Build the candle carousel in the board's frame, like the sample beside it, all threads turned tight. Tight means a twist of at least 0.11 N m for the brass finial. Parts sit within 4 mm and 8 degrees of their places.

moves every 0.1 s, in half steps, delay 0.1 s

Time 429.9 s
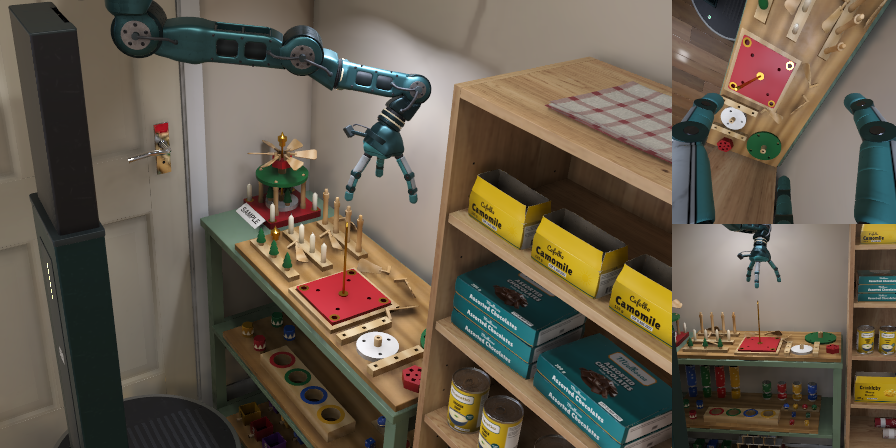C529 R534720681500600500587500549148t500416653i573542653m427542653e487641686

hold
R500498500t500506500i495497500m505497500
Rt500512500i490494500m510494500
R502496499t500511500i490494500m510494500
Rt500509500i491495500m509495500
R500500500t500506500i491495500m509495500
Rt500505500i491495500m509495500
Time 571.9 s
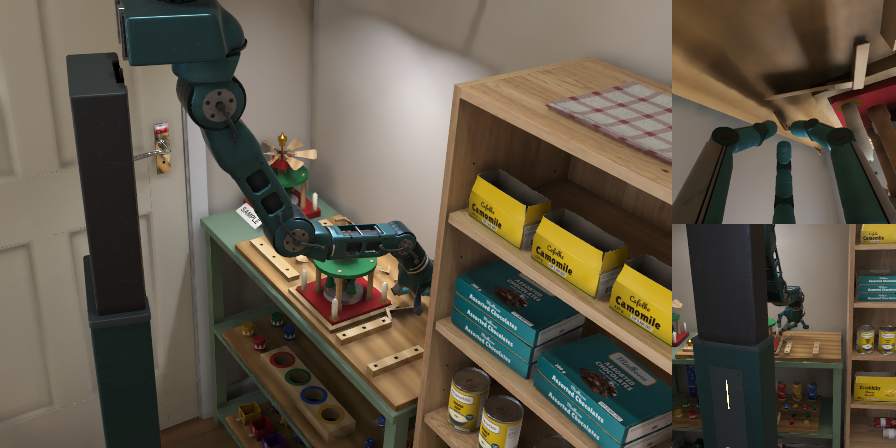C529 R556781671499577564415466539019t500482652i515509652m484509652e484712617

R503514514
R508526527
R509528529
R506524524
R503512514
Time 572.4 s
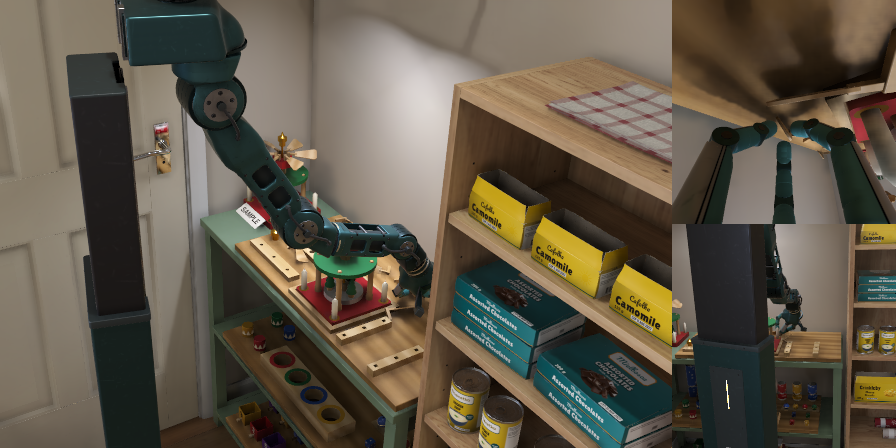C529 R558786676498577564415466539020t500482653i515509652m484509652e488710620

hold
hold
R499500498t500503500i498499500m502499500
Rt500505500i496498500m503498500
Rt500505500m504498500
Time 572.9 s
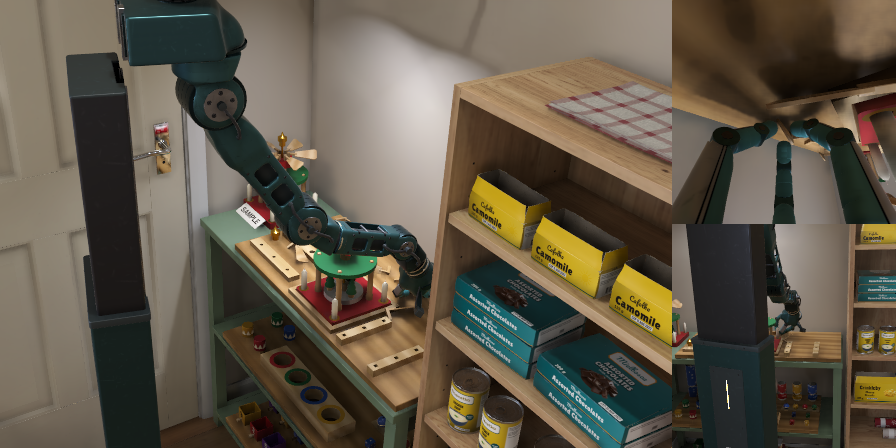C529 R558787677499577564415466539018t500483653i515509652m485509652e490708622

Rt500505500i496498500m504498500
Rt500505500i496498500m504498500
Rt500505500i496498500m504498500
Ri500500501m504498500
Rt500499500i500500499m504497500
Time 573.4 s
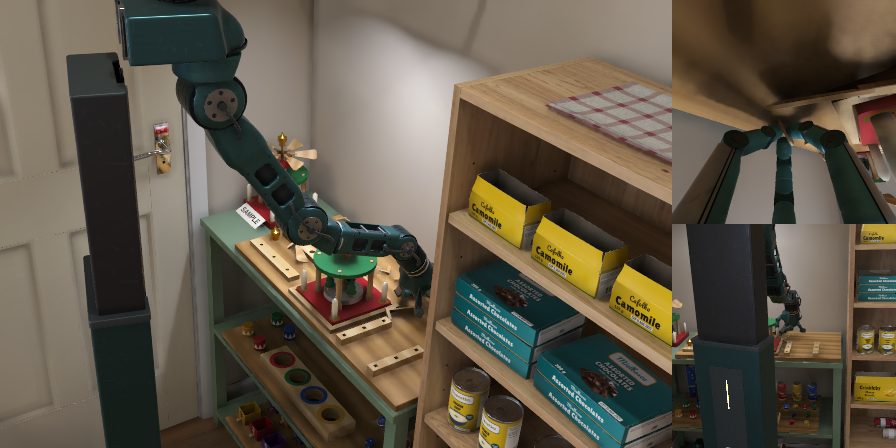C529 R558787677499577564415466539006t500490653i511506653m490506653e490708622

Ri500500499m505497500
Rm505497500
Rt500510495i487493493m510494493
Rt500519490i477487485m520489484
Rt500524485i470483477m526485476
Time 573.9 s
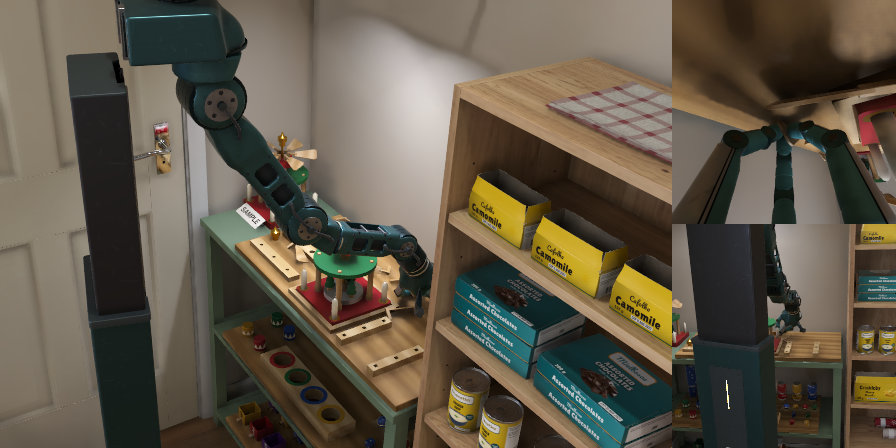C529 R558787677499577564415466539001t500492652i510506652m495503652e490708622

Rt500517490i478487485m519489484
Rt500515491i480488486m518490486
hold
hold
R499468494505504504500
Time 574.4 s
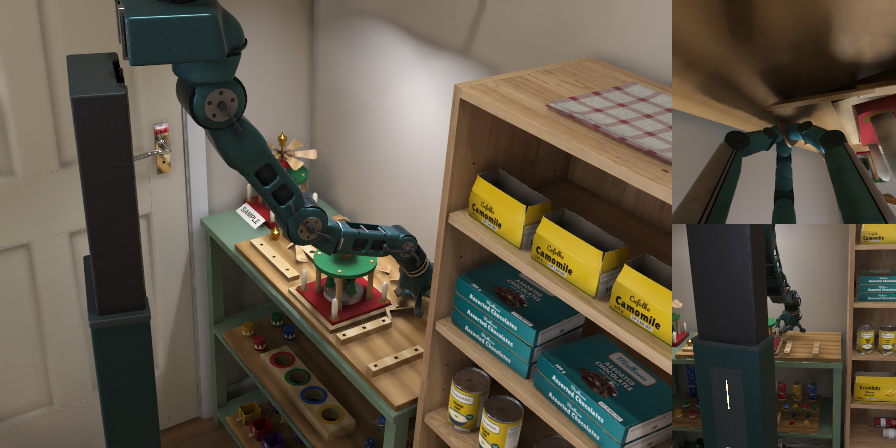C529 R558787677499577563415466539000t500493651i509505652m495503651e490708622

R496436488510510510500
R492420486521524527500t500516490i478488485m519489485
R490418490534536545500t500518489i476486483m522488483
R492422493538542557500t500520487i474485480m524486480
R491434496536542562500t500521486i472484478m525486478
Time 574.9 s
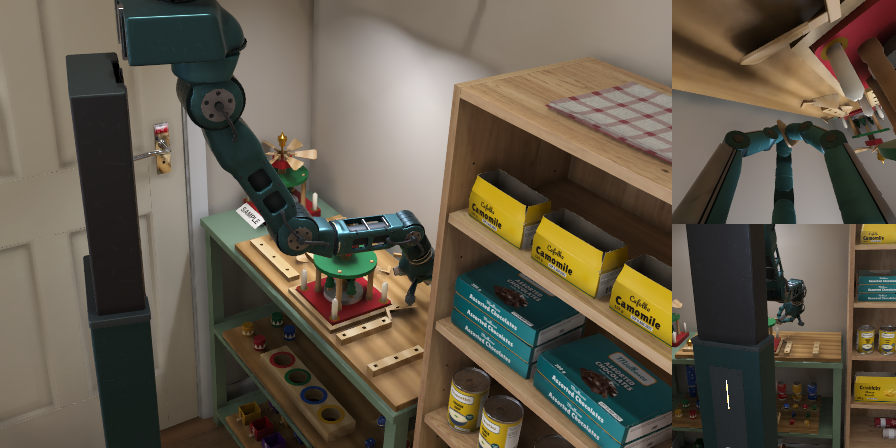C529 R556769675496564577434440546000t500493651i509505652m495503651e486711617

R495442498535540565500
R495444498535538565500i473484479
R492446498533536566500
R491450496532534567500
R492452498530534568500
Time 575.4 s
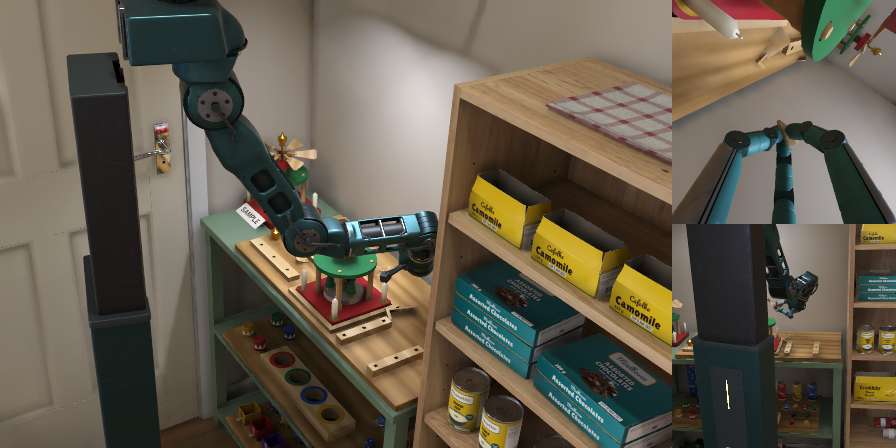C529 R554754675498536593497407536000t500493651i509505652m495503651e491710613

R494454497530532568500
R492454498528532569500
R493454495529530571500
R491456496527528572500
R493456495527524572500
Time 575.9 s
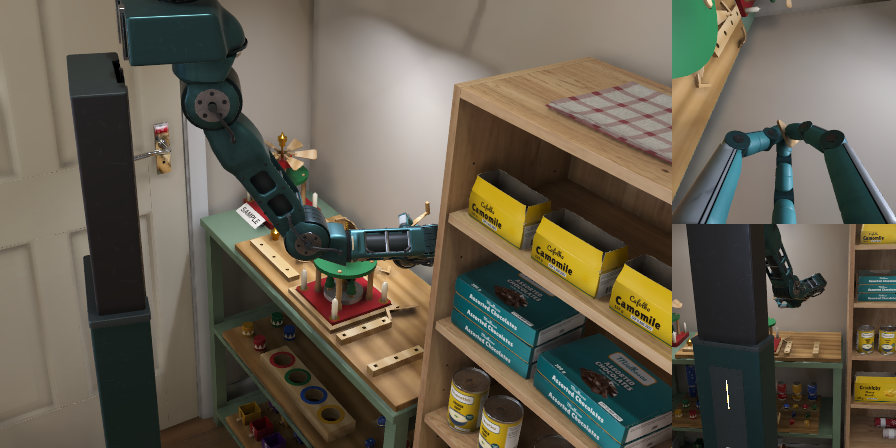C529 R553741674512514598561421504000t500493651i509505652m495503651e492709609

R494456494527522572500
R493458492527520574500
R493458492528518576500
R493458492528518576500
R493458492528516576500
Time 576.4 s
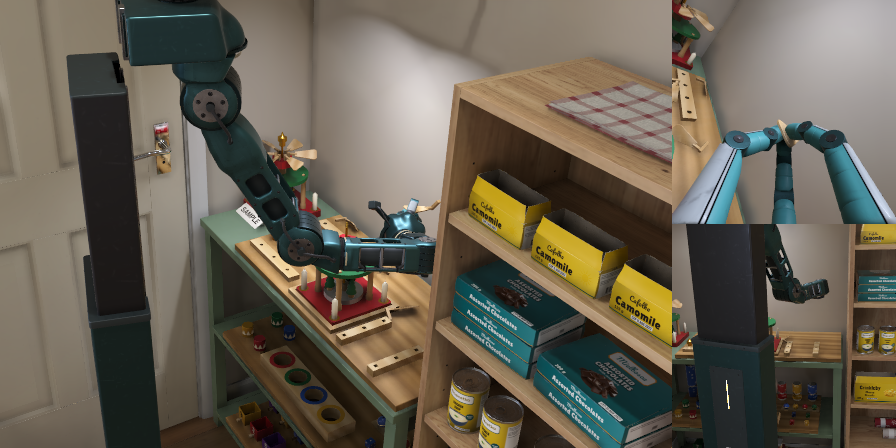C529 R552729672525504597595478476000t500493651i509505652m495503651e490711606

R493458490526512577500
R494458489526510577500
R493458488528508576500
R493458488528506576500
R493456488528504578500
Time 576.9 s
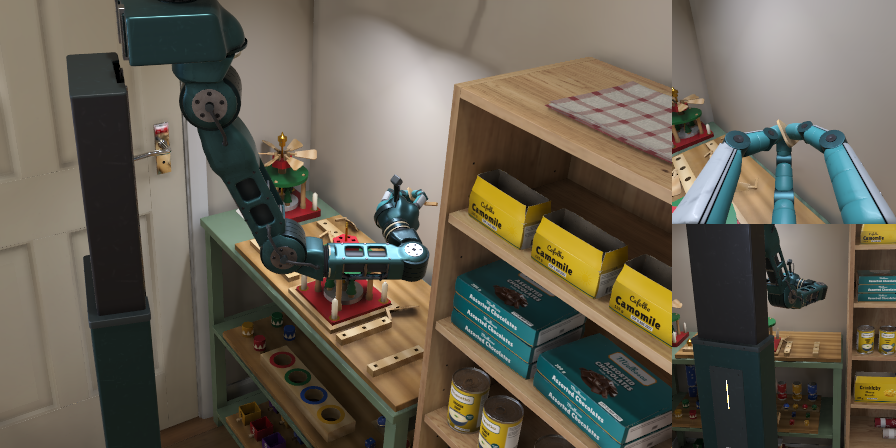C529 R550718670533503594582549470000t500493651i509505652m495503651e482715605

R491456487528500578500
R489456488528498576500
R488454486528496576500
R486452487529492575500
R483450486529486575500
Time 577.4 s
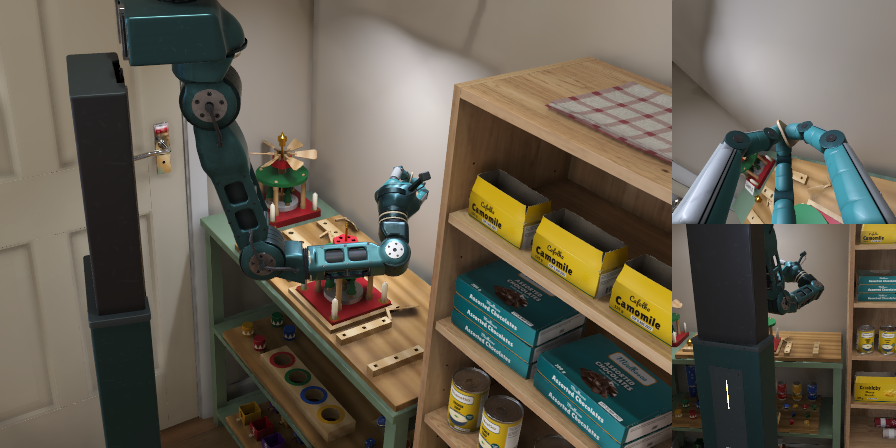C529 R548706666529504596529595488000t500493651i509505652m495503651e471718604

R482450487531482574500
R480450488532478571500
R476448490534474570500
R472446490534470568500
R472442490535470565500
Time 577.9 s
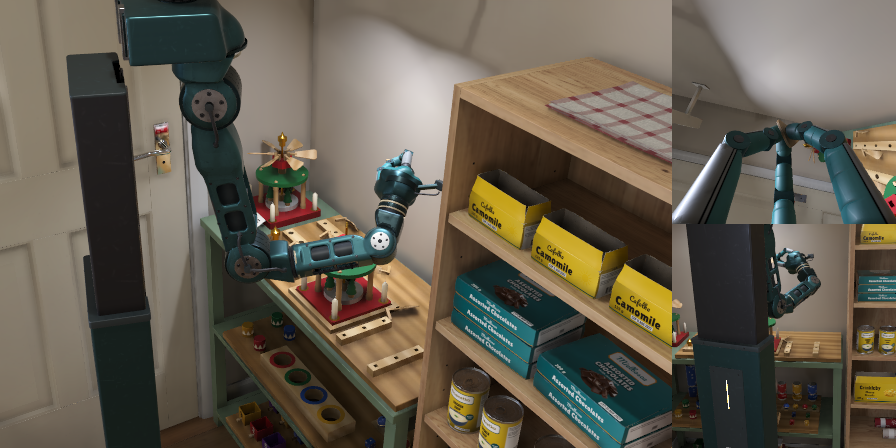C529 R542692663511490599464593513000t500493651i509505652m495503651e464720603

R475442491532472551500
R480448493525478534500
R489468497514488517500t500519489i475486482m522487482
Rt500515492i480488487m518490487
hold
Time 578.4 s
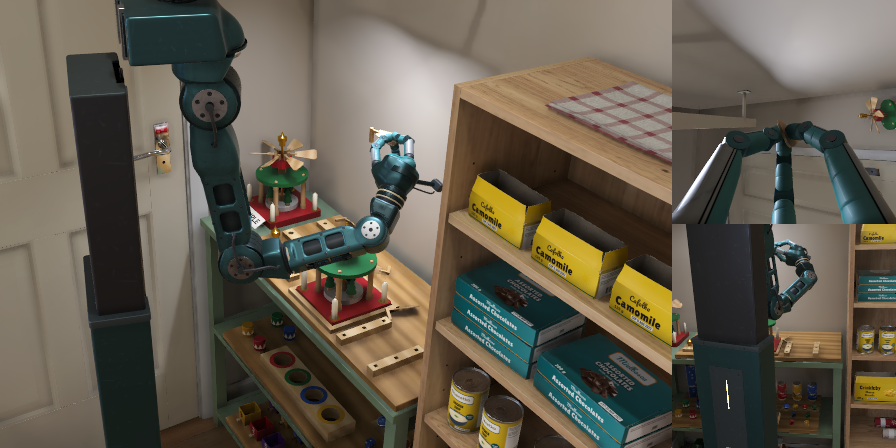C529 R537680661499472596433571520000t500493651i509505652m495503651e461720603

hold
hold
R499506498
R499514498e500514500
R500524500e500526500
R501532502e503536501
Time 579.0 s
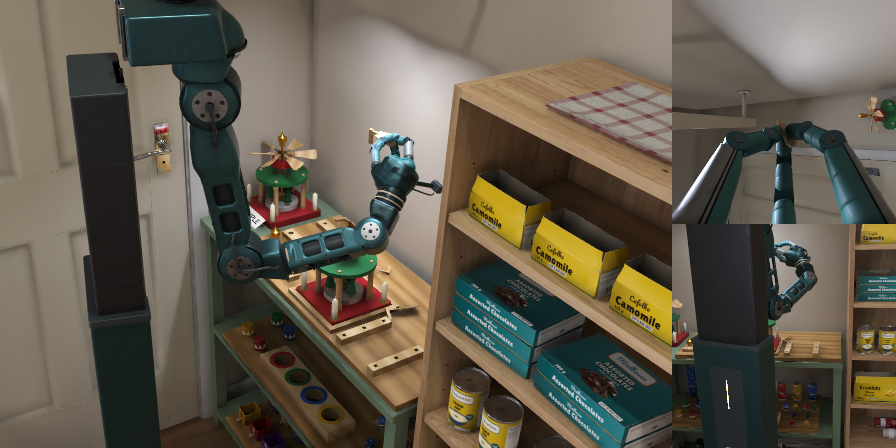C529 R537682661499472596433571520000t500493652i509505652m495503651e461721603

R501540502e500540500
R500550500e500544500
R500554500e498544501
R500548500e500542500
R500542500e500542500
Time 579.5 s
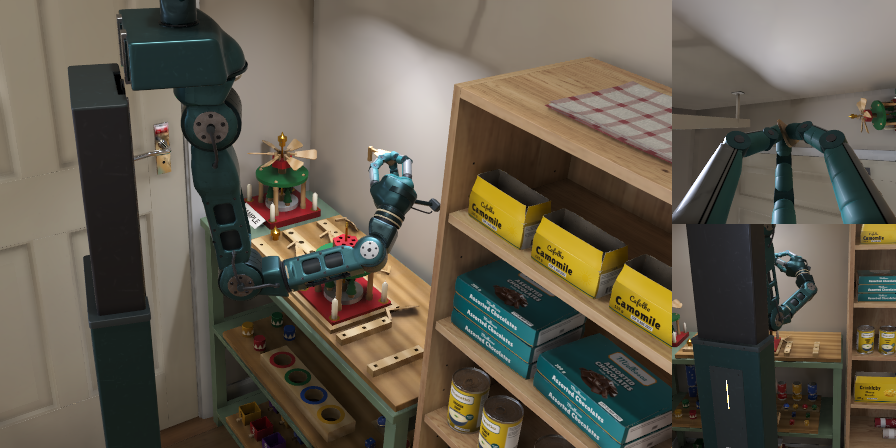C529 R537693661499472596433571520000t500493652i509505652m495503651e461732603

R500540500e500542500
R500542500e500542500
R500542500e500542500
R500542500e500542500
R500542500e500542500
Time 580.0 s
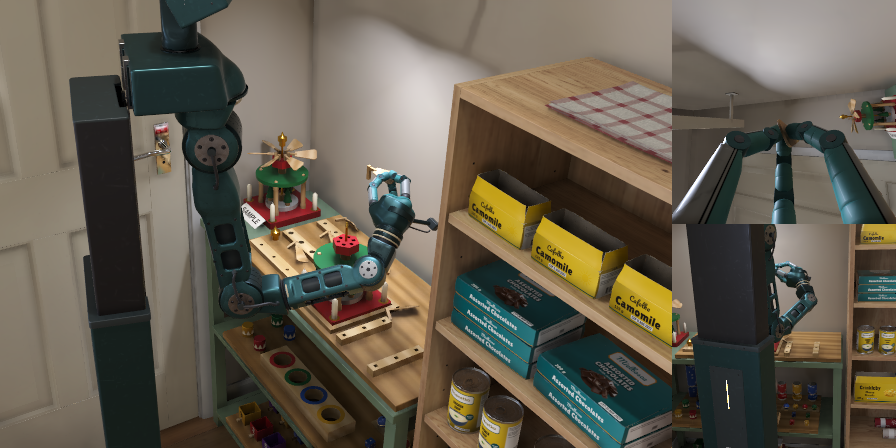C529 R537704661499472596433572520000t500493652i509505652m495503651e461743603

R500540500e500542500
R500542500e500542500
R500540500e500542500
R500542500e500542500
R500540500e500542500
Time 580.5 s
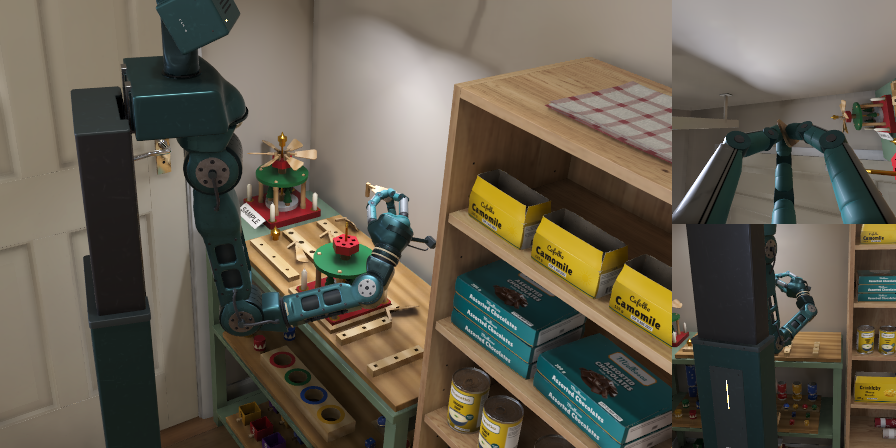C529 R537715661499472596433571520000t500493652i509505652m495503651e461754603

R500542500e500542500
R500542500e500542500
R500542500e500542500
R500540500e500542500
R500542500e500542500
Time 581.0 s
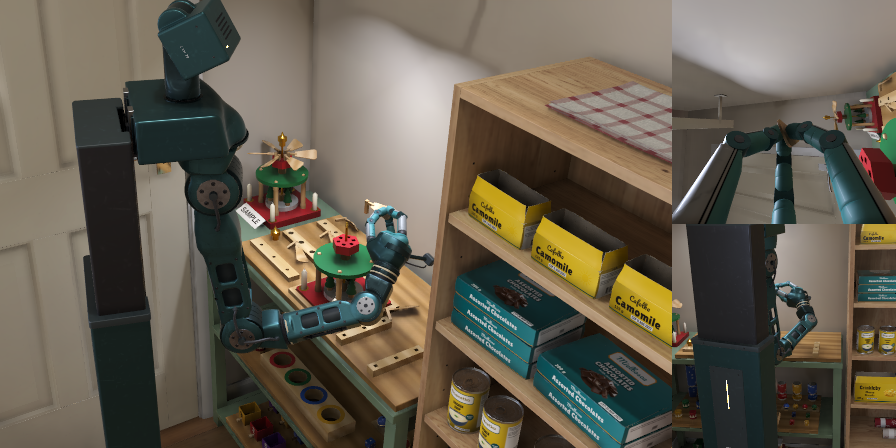C529 R537726661499472596433571520000t500493652i509505652m495503651e461765603

R500542500e500542500
R500540500e500542500
R500542500e500542500
R500540500e500542500
R500532500e502542499
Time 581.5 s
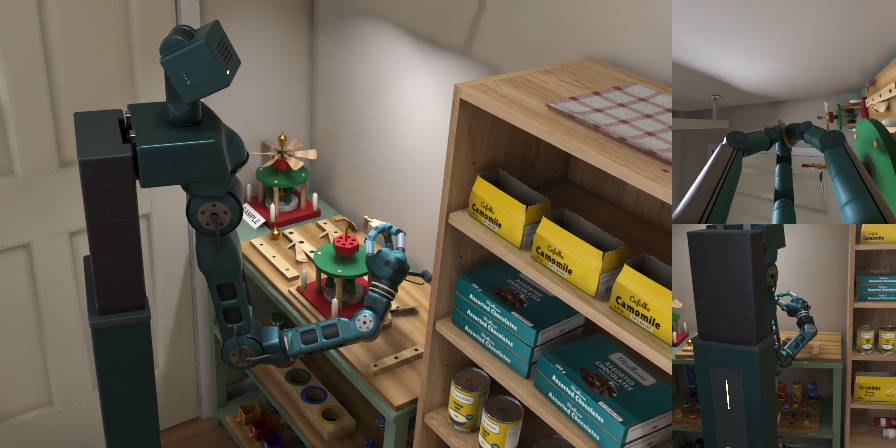C529 R537737661499472596433571520000t500493652i509505652m495503651e461776603

R500522500e503534501
R500512500e502518499
hold
hold
R489490483501498502500
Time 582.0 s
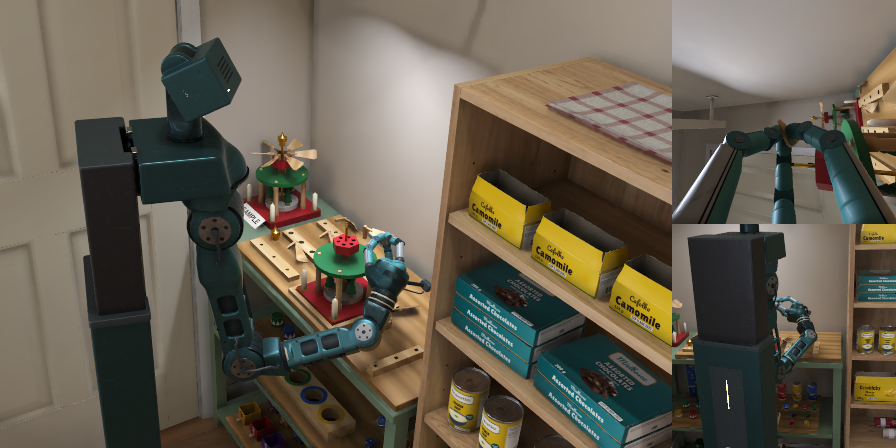C529 R537742661499472596433572520000t500493652i509505652m495503651e461782603

R480478468502498504500
R470478462
R466486466
R471496479499500498500
R479504491
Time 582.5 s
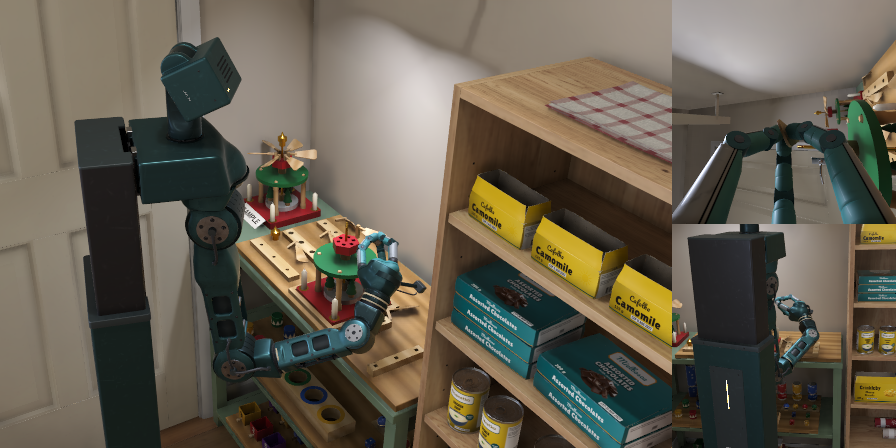C529 R532739654499471596432570520000t500493652i509505652m495503651e456783602

R490508499499500498500
R496508500
hold
R498502501
hold
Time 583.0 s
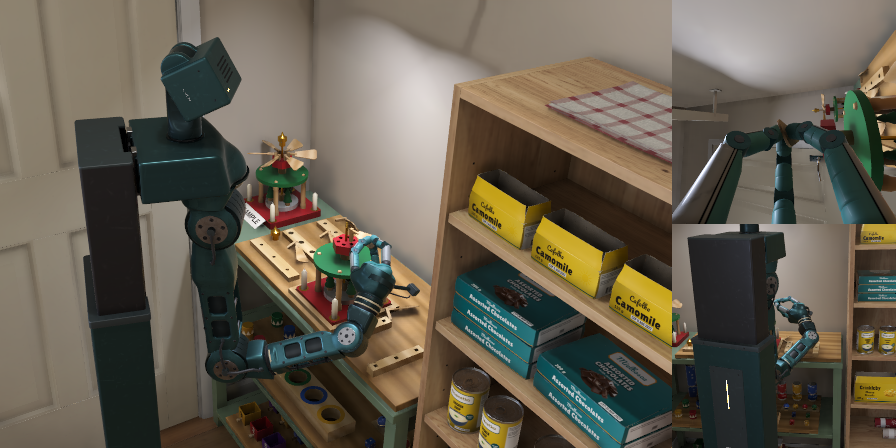C529 R529740653499472596433571520000t500493652i509505652m495503651e453783602

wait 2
R500506500502502499500
R502512499503504501500
R500518500
R500522500
R500524500
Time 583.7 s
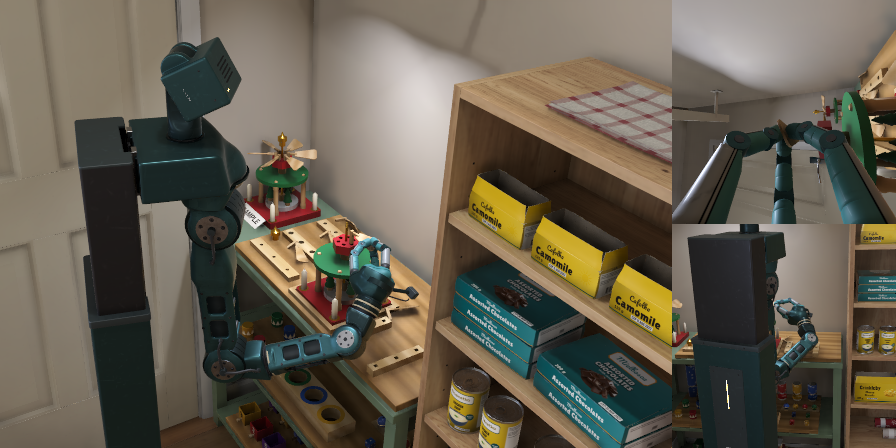C529 R529742653500471596433571522000t500493652i509505652m495503651e452783602

R500522500
R501514502
R501506502
R500502500
hold
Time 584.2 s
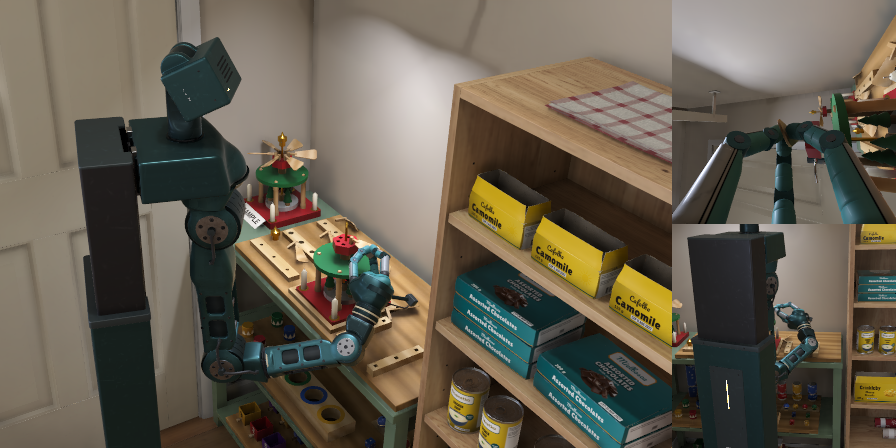C529 R529746653500471596433571522000t500493652i510505652m495503652e451783602

hold
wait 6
R500502500
R500504500
hold
hold
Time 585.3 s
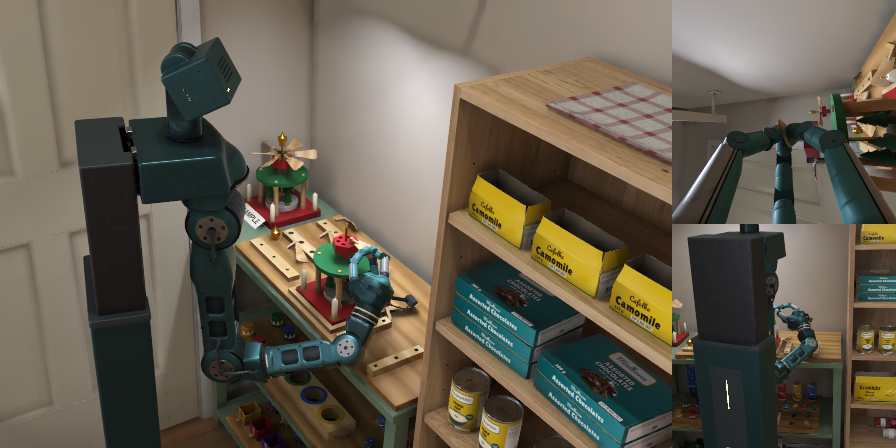C529 R529747653500471596433571522000t500493652i510505652m495503652e451783602

hold
Rt500512492i482490488m516491488
Rt500502496i492495494m505497494
Rt500491500i503502499m493504500
Rt500488501i507504500m488507501
Rt500489502i508505501m487507502
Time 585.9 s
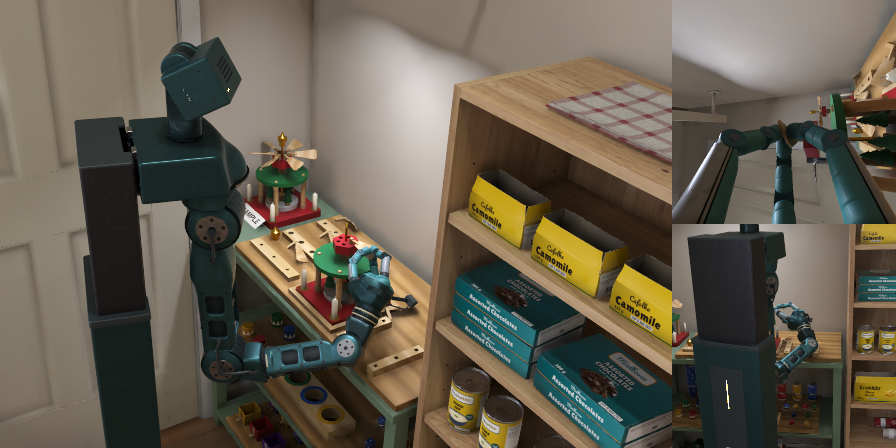C529 R529747653500471596433571522006t500489651i511507651m492505650e451783602

Rm492505502
Ri502501501m497502501
Rm500500501
R500502491m501499500
R499506478
R499508469
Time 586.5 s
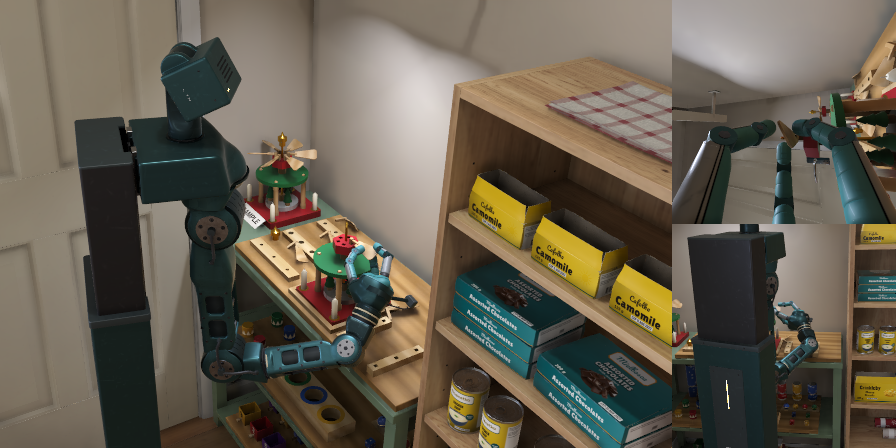C529 R529747652500471596433571522024t500480652i517510653m482510653e451783602

R501508472
R499508478
R500508479497498499500
R505510484492496498500
R509512491483494498500
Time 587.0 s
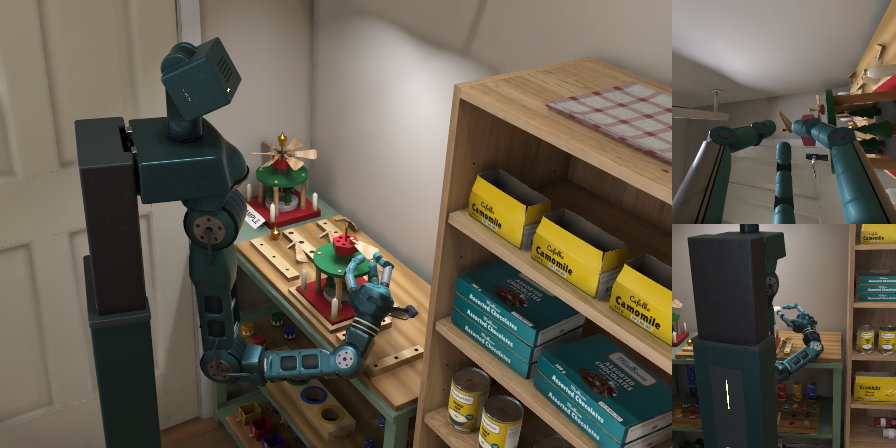C529 R529749645500471596433571521023t500480652i517510653m483510653e451783602

R513514495475492500500t500498500i502501500m498501500
R517516502470492500500
R521520509464490501500t500499500
R528526514455488501500
R539532518445484503500
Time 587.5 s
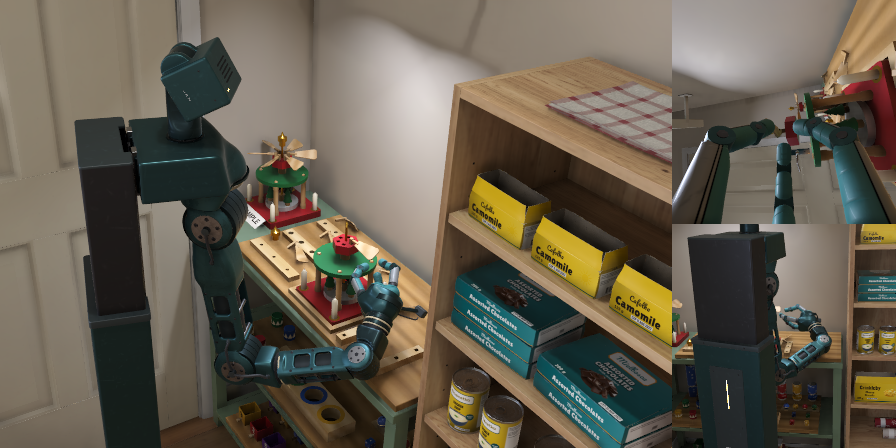C529 R532754645493494600433574500027t500478652i519511653m481511653e460782600

R546538523434482504500
R551540523428482505500
R554540521425480504500
R556542520425480504500
R561544519424478502500
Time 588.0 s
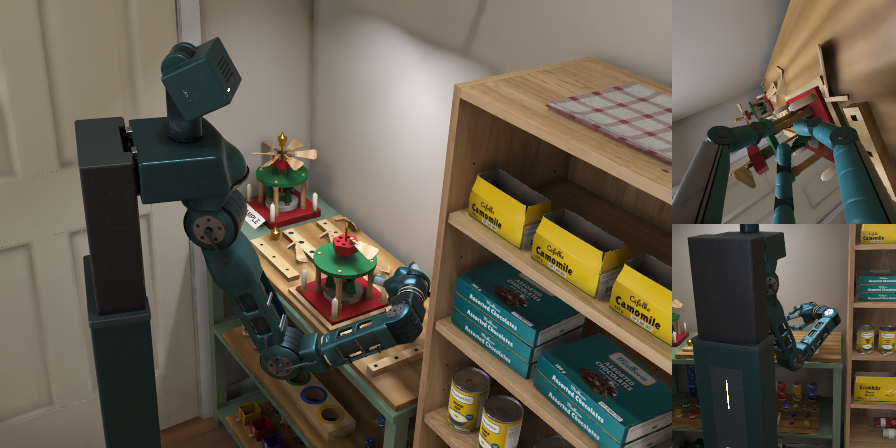C529 R543765650476548584435557449027t500478652i519511653m481511653e486775599

R563548520426476502500
R567554523428474501500
R552550524435478501500
R531538524446484502500
R511524517463492499500
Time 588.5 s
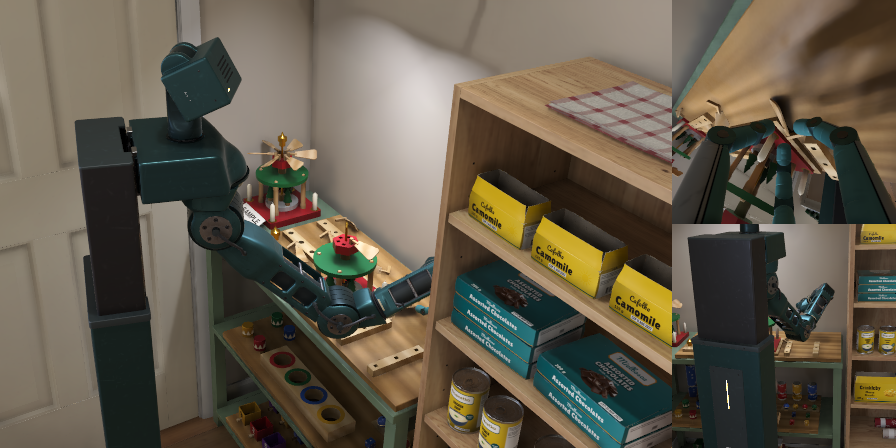C529 R558779655461587532450510414027t500478652i519511653m481511653e511756612

hold
R500502500
hold
hold
R488514516500500500500
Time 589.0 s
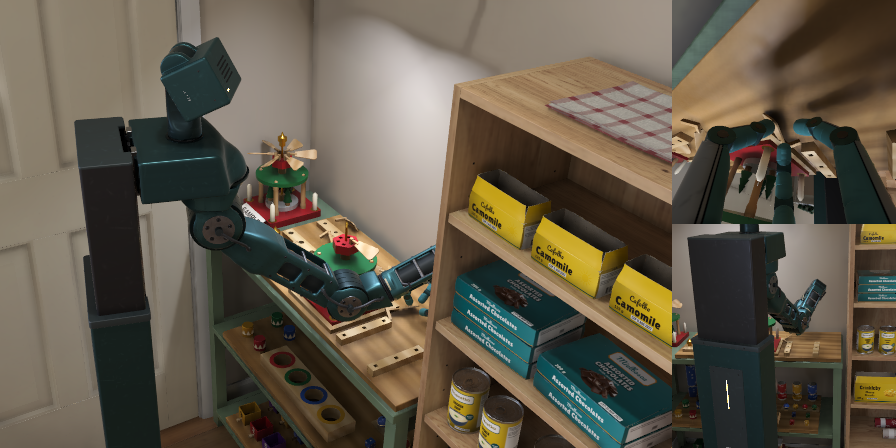C529 R560782656461591516454495412027t500478652i519511653m481511653e514752617

R476524527498500501500
R474524528
R483516518
R490510510
hold
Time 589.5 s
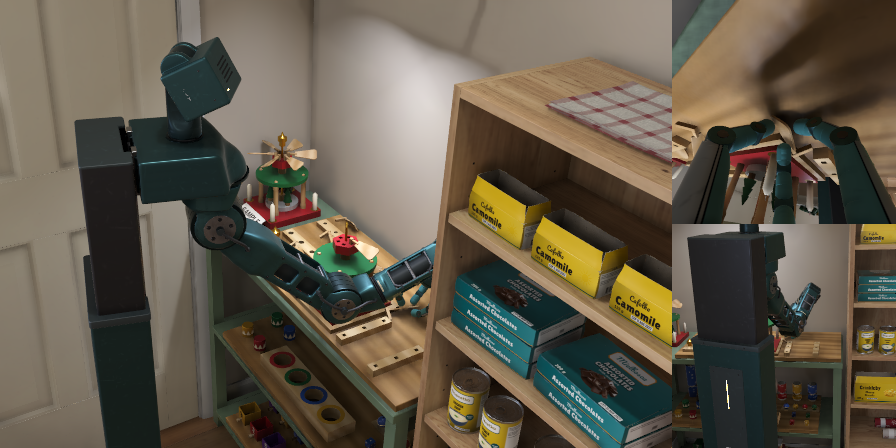C529 R555787661460591515454495412027t500478652i519511653m481511653e510755620

hold
Rt500503500i498499500m503498500
Rt500505500i496498500m505497500
hold
Rt500505500i496498500m505497500
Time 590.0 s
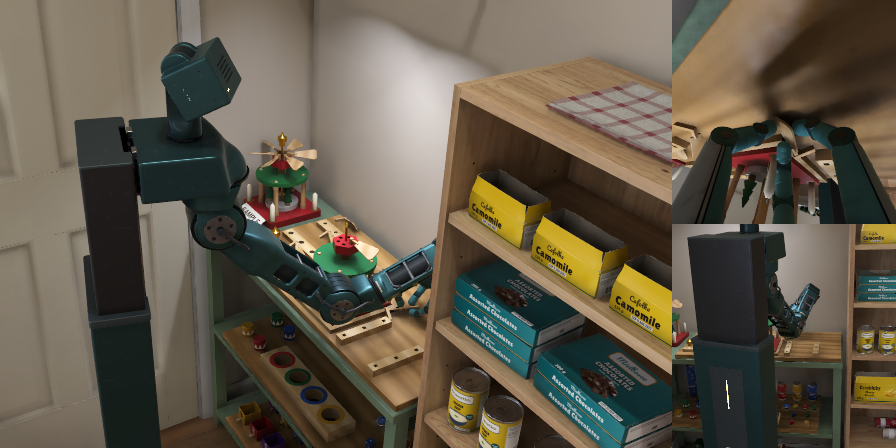C529 R555787661460591515454495412020t500482652i517510652m484509653e510756620

Rt500505500i496498500m505497500
Rt500505500i496498500m505497499
Rt500505500i496497500m506497499
Rt500505500i495497500m505497500
Rt500505500i499500500m505497500
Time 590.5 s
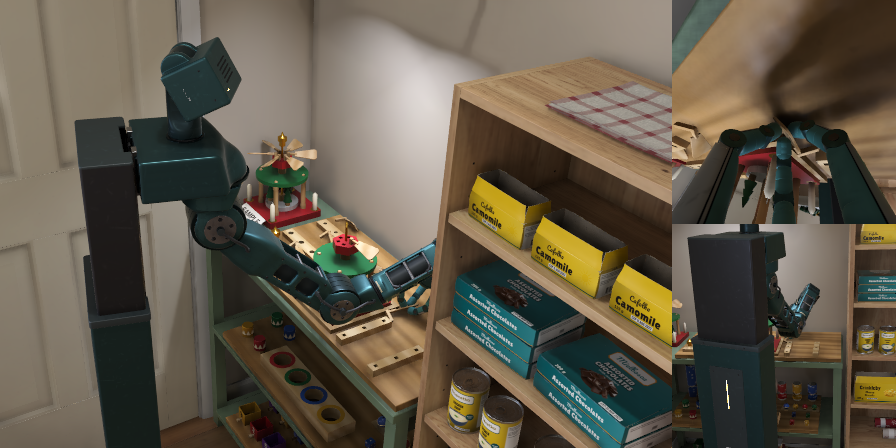C529 R555787662460591515454495412008t500489653i512507653m490506653e510756620

Rt500506499m501499499
Rt500505497i493496496m507496496
Rt500512492i481489488m517490488
Rt500515490i476486484m521488485
hold
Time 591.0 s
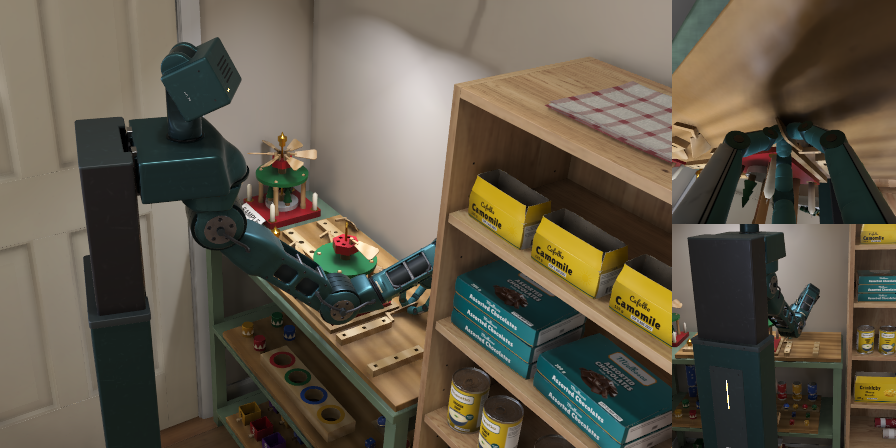C529 R555787661460591515454495412000t500493651i510506652m494504652e510756620

Ri479488486
hold
hold
R504478495494494494500
R510458490488490486500
R516454480474484469500t500515491i478487485m520488485
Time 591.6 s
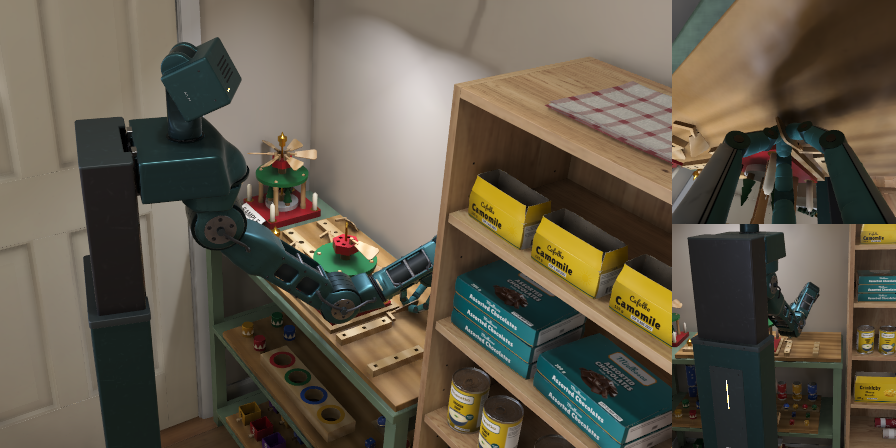C529 R556784661463592512456494411000t500493651i509505652m494503651e510755620

R522466465462478450500
R529468448455478438500t500517489i475486482m523487482
R535466434456484435500t500519487i473484479m525485479
R539464420453486434500t500520487i472484478m526485478
R540462410452486437500
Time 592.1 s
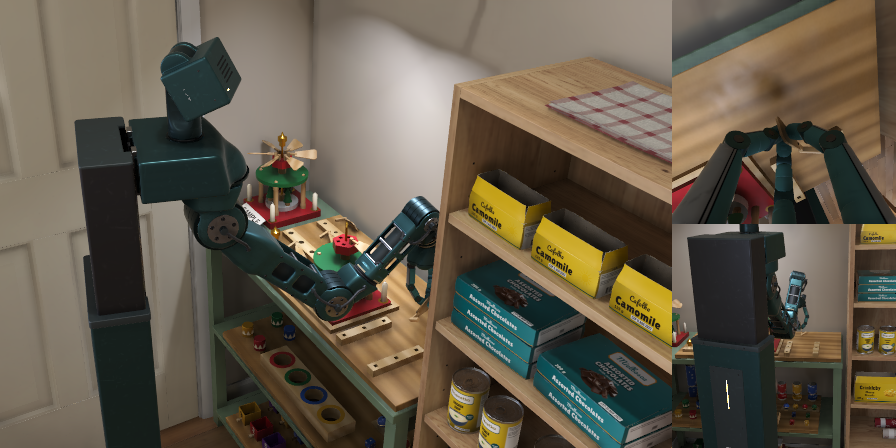C529 R565775647511597477464482408000t500494651i509505652m494503651e506757625

R535458408448482442500
R526454409444478446500
R511454419436474457500
R496454429429472470500
R483454443425472484500
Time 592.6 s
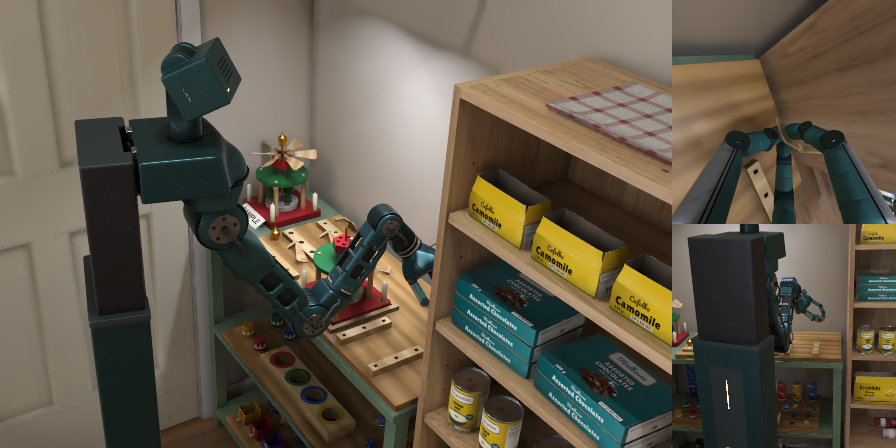C529 R572762624559559445467455417000t500494651i509505652m494503651e494768622

R473458453424472494500
R466462466422474503500
R459466474422476508500
R456470483423480512500
R452474487422482515500
